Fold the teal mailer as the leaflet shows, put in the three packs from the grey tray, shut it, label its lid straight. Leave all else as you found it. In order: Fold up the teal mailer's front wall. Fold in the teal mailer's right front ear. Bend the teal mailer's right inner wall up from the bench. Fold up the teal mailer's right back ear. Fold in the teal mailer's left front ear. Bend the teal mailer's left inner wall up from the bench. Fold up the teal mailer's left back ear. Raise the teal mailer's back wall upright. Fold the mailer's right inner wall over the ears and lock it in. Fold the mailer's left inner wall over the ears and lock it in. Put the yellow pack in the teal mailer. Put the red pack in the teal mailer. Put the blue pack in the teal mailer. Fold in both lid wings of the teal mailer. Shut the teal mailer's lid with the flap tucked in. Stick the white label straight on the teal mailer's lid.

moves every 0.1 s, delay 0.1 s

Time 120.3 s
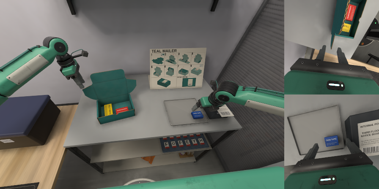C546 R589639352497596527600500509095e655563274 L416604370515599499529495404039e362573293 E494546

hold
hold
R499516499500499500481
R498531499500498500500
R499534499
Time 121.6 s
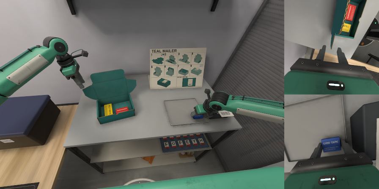C546 R588655352497596527599500511059e654568278 L416604370515599499529495404039e362573293 E494546

hold
R500496499
R499478499
R495459501e503488497
R484453505e498489508
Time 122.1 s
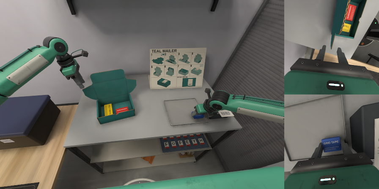C546 R588651352497596526599500511059e654567277 L416604370515599499529495404039e362573293 E494546

R472460508500498500500e491493522
R461468512e485498533
R456475514500498500500
R452483513500498500500
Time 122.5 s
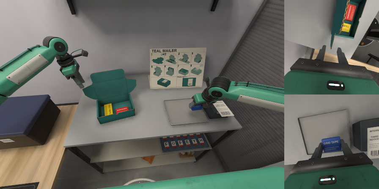C546 R578634356496596527599500513059e651563284 L416603371515599499529495404039e362573294 E494546

R450489512500498500500
R449494511500498500500
R449498511500497500500e467502542
R449499511e463503541
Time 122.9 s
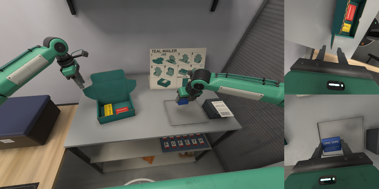C546 R557629362496596526599500516059e640565302 L416604370515599499529495404039e362573293 E494546

R449499511500498500500e462504538
R449499510500498501500e460505535
R449499510500498501500e458503533
R449499510500498500500e456503531
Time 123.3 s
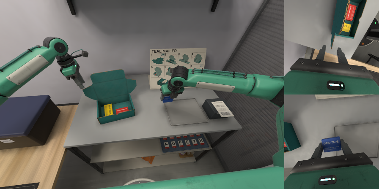C546 R535630367495596526598500519059e624566318 L416604370515599499529495404039e362573293 E494546

R450499510501497500500e454504528
R449498510e454504525
R450499509500498501500e453504522
R450499506500498501500e453504519
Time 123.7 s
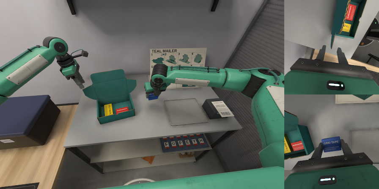C546 R514629372494596526598500522059e606567330 L416604370515599499529495404039e362573293 E494546

R449499503500498500500e451503517
R450499500500498500500e452503514
R449499498501497500500e452503511
R449499497e450502509
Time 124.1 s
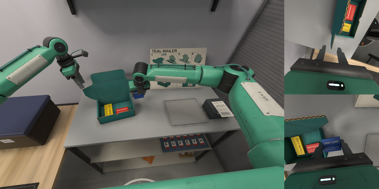C546 R492630374494597525597500525059e586568337 L416604370515599499529495404039e362573293 E494546

R450501497500498501500e451504506
R452509497e452508503
R457515496500499501500
R475512496
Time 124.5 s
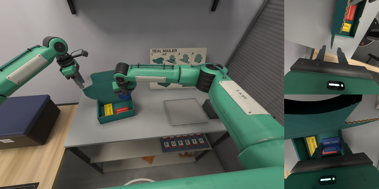C546 R470631373493596525596500528059e565569340 L417603370515599499529495404039e363573293 E494546

R492504498
hold
hold
hold
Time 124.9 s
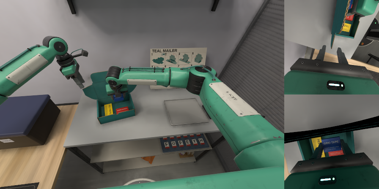C546 R463634373492596526596500528059e559571340 L417603370515599499529495404039e363573293 E494546

hold
hold
R503498499
hold
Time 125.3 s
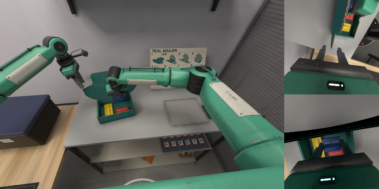C546 R463634373492596526596500528059e559571340 L417603370515599499529495404039e363573293 E494546

hold
hold
hold
R500520499
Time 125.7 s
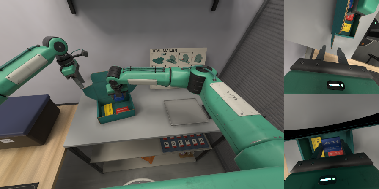C546 R464634373492596526596500528059e559571340 L417603370515599499529495404039e363573293 E494546

R501540499
R501547499e494524495
R501537499
R501524499
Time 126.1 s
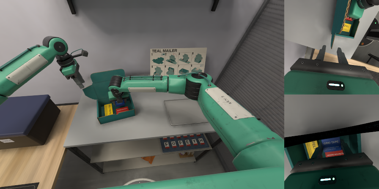C546 R463649373492596525596500528059e558578338 L417604370515599499529495404039e363573293 E494546

R502512498500500500510
R501502500
R501500499
hold
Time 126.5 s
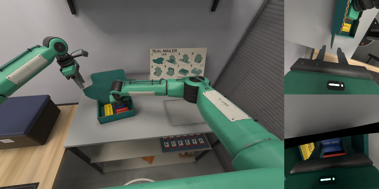C546 R464655373492596526596500528069e557582337 L417604370515599499529495404039e363573293 E494546

R501497499
R501488498
R502477496
R502472496
R503471496501498500500
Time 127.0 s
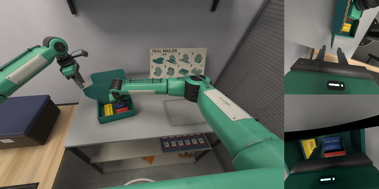C546 R464650372492596526596500528069e558580338 L417604370515599499529494404039e363573293 E494546

R503472496501491502500e510486503
R503472496501485503500e515484503
R506473496502482504500
R508472497502481504496
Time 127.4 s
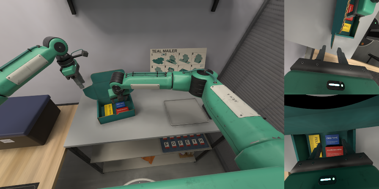C546 R465639371487596525592502539069e563574339 L417604370515599499529495404039e363573293 E494546

R511473498501481504500
R512474498501481504496
R515476498502482504500
R517477499502481504497
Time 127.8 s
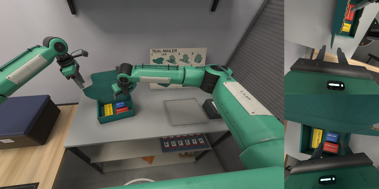C546 R468627370475594522577506564061e574570339 L417604370515599499529495404039e362573293 E494546

R518478499502481504500
R518478499502482504496
R519479500502482504500e523494495
R519478501502481504496
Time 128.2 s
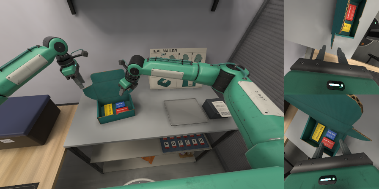C546 R475618370464592515556508582054e585568337 L416604370515599499529495404039e362573293 E494546

R520480504501481504500
R520483508501481504496
R519487513502481504500
R517490518502482503497
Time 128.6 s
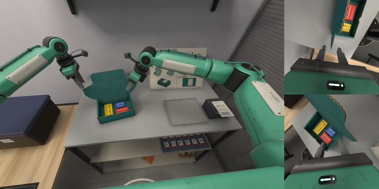C546 R483610372456590505530509595046e594566335 L416603370515599499529495404039e362573293 E494546

R515495521502482503500
R513499523502481504497
R512502524502481504500
R512502524502481504500
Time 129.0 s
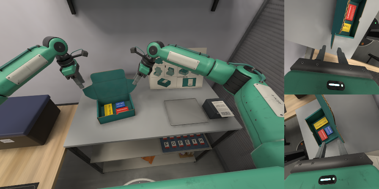C546 R489608380451587494503509600040e595569334 L416603370515599499529495404039e362573293 E494546

R511502524503481504500e481502506
R510502522503483503500
R507501513502489502500
hold
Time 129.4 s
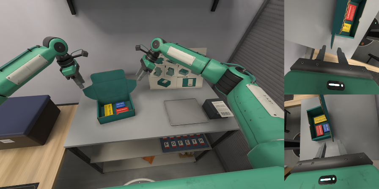C546 R494609391449584482475506597040e589571336 L416604370515599499529495404039e362573293 E494546

R501499499
hold
R500501499500500500494 L501501499500500501495
R494510497 L503511499501500501500
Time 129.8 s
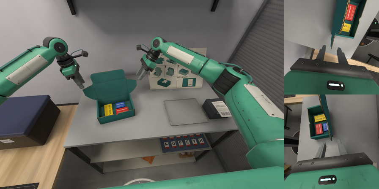C546 R494609392449584480471505596040e588571336 L416604370515599499529495404039e362573293 E494546

R489519494501500500493 L505522498501500500492
R487521493 L506526498501500500500
R489518494 L505521499
R494510496501501500500 L504512499501501500500
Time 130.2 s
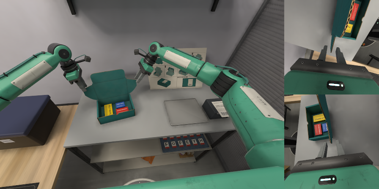C546 R491616390449584481471504596030e586575336 L418612370515599500529496404030e362576292 E494546

hold
hold
R501499498500500500470 L501498498500500500470
hold
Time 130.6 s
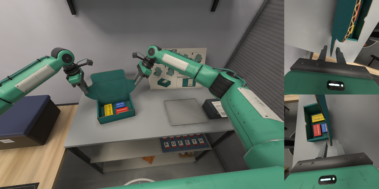C546 R489619390449584482472504596030e585576336 L419615370515599501528496404030e362578292 E494546

hold
hold
R501499499501501501500 L501499499500498500500
R501499496501508500500 L502499496500491501500
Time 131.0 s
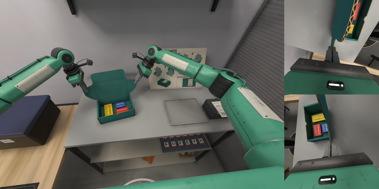C546 R489619390450584482472504596002e585576336 L419615370515599501528497404002e362578292 E494546

R502498492501516500500 L503499493500484501500
R502498490500519500500e521497494 L504499491500481501500
R502498490500519500500 L504499492500480501500
R501498490500520500500 L505499493499480500500
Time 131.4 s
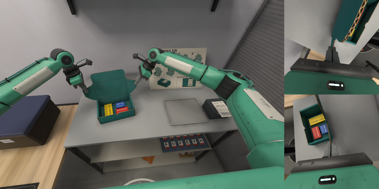C546 R489619387447585492491503600002e592576334 L419615368513599504546498411002e361578290 E494546

R500498490500520500500 L505499493499480500500
R499498490500520500500 L506499492500480501500
R498498490500520500500 L506499493500480501500e500499501
R498498490500520500500 L506499494500480500500
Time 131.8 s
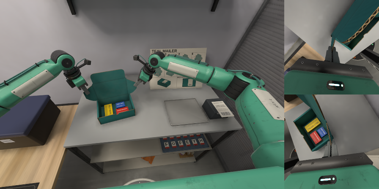C546 R489619383448585509520502598002e599574332 L421615365511599508570498429002e360579288 E494546

R497499490500520500500 L507499494499480500500
R496499491500520500500 L507499494500480501500
R496500491500520500500e497495502 L508499495500480501500
R496499491500520500500 L508499496500480500500
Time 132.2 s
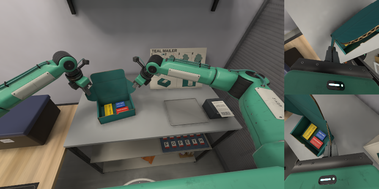C546 R488618380453585525548501588002e600572332 L424614363507599511588499452002e360579289 E494546

R495499492500519500500 L508499496500480500500
R494500492499519500500 L508499497500480500500
R494500492499520500500 L509499497500480500500
R494500493500520500500 L509499498501480500500
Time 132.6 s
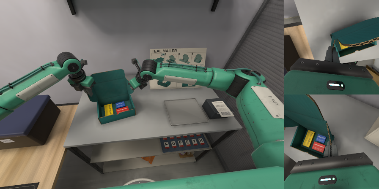C546 R486618377463585538572500570002e596571333 L427615362503599512598500481002e362580290 E494546

R494500493500520501500 L509499498501480500500
R493501494499520501500 L508499499501480500500
R493501494499520500500 L508499500500480500500
R493501495499520500500e474502506 L508499501500480500500
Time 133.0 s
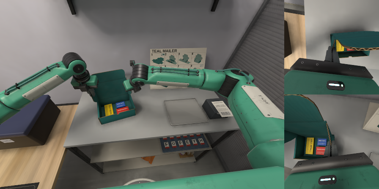C546 R483618375476584549589499545002e588573336 L430615362498599513599500510002e365582293 E494546

R493502495500518501500e477500505 L508500500502482500500
R498505493506511503500 L507502494508489502500
R503508489513504505500 L506505488515496504500
R505511487517501506500 L506507485519499505500e488505485
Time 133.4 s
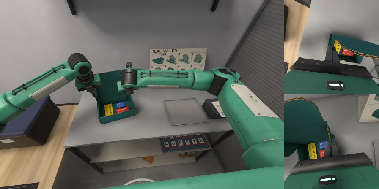C546 R480619373488581558598499522002e580573338 L433615361493598518594500534002e367583295 E494546

R505512488518501506500 L505509485519500505500
R505513489518500506500 L504510487519500505500
R505514490518500505500 L504511488519500504500
R504514491518501505500e502520494 L504512488519500504500
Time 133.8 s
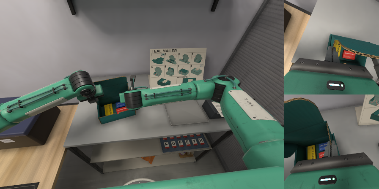C546 R481623368481561577597502522002e584581336 L435619356485589543594499535002e363586289 E494546

R504515492518501505500e499520494 L504513489519500504500
R504515494518501505500e498522493 L503514490519501504500
R503515495517501505500e497523493 L503514491518501504500
R502510497511501503500 L503509494511501502500
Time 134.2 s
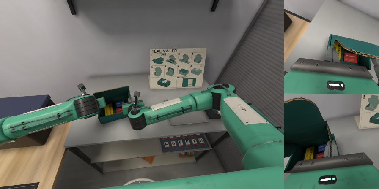C546 R482629365477536590597504524002e584590333 L436625352478572566594497534002e361592284 E494546

R502504499 L502503497
L501500498500500498500
hold
hold
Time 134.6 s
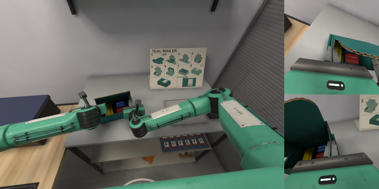C546 R482632364475526593597505524002e584594332 L436627351476564573594496534002e361595282 E494546

L501499499500500500500
hold
hold
hold
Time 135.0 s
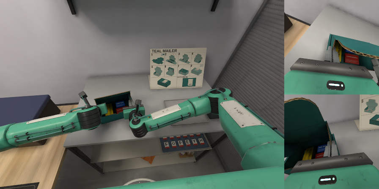C546 R482632364475526593597505524002e584594332 L436627351475564573594497534002e362595283 E494546

L501499499500500500500
hold
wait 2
L501499499500500500516
hold
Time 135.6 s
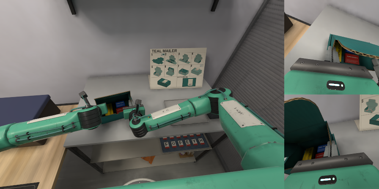C546 R482632364475526593597505524002e584594332 L436627351475564573594498535002e362595283 E494546

hold
hold
hold
L502495495501501498500
L503490488
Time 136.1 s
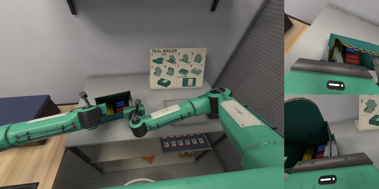C546 R483632364476527593597504523002e584594332 L436627351475564573594498535018e362595283 E494546

L502486482500501498500
L498486481
L494487482498503501500
L492487484496508503500
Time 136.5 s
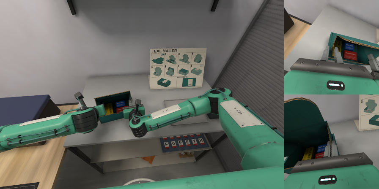C546 R483632364476526593597504524002e584594332 L436622345478564573594495533018e360594281 E494546

L491484487494512504500
L493481490492514505500
L495478494491516505500e485470489
L498477497491516505500
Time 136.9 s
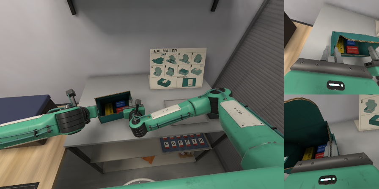C546 R483632364476526593597505523002e584594332 L433616339485570570598502518018e353586275 E494546

L499477500491515505500
L500477502491516505500
L501477505491516505500
L503478507491515505506
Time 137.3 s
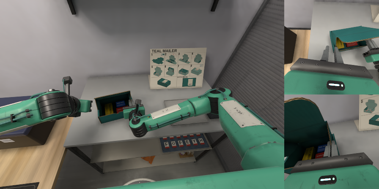C546 R483632364476526593597504524002e584594332 L432606339496578563599510494018e349575272 E494546

L506479510491516505500
L508482512492516505512
L508484514492516505500
L508485515491515505512
